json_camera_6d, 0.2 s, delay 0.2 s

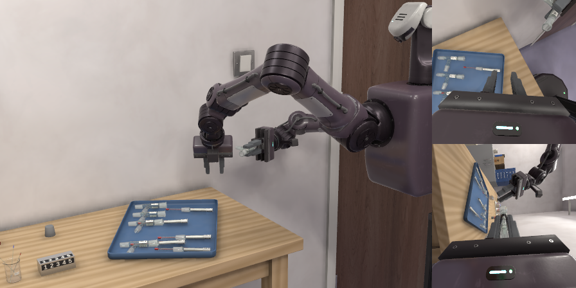R 103 20 1762, -65 21 -73, -3 -97 -25, 15. L -4 74 1618, 4 69 72, 100 -2 -4, 30. Camera 633, -3 -97 -25
{"right": {"position": [0.103, 0.020, 1.762], "rotation": [0.762, 0.139, -0.632, -0.032, -0.968, -0.251], "gripper": 0.015}, "left": {"position": [-0.004, 0.074, 1.618], "rotation": [0.011, -0.719, 0.695, 0.999, -0.023, -0.040], "gripper": 0.030}}

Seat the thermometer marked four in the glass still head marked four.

{"right": {"position": [0.110, 0.011, 1.774], "rotation": [0.764, 0.140, -0.630, -0.030, -0.968, -0.251], "gripper": 0.000}, "left": {"position": [-0.014, 0.097, 1.635], "rotation": [-0.366, -0.682, 0.633, 0.914, -0.134, 0.384], "gripper": 0.030}}
